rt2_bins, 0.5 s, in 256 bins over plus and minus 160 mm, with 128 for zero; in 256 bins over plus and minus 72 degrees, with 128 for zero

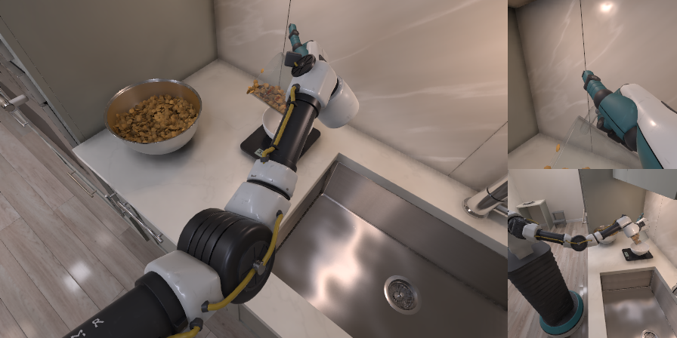R 659 -594 1176, 69 43 -58, 71 -54 45, 0, tips 66 95 79, 22 45 60, 5 46 58, -12 44 54, -29 46 54. Camera 91 -436 1550, 58 -10 -81, -12 -99 4

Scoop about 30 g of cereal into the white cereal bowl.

0 95 53 106 132 126 101 255 128 128 128 128 128 128 128 128 128 128 128 128 128 128 128
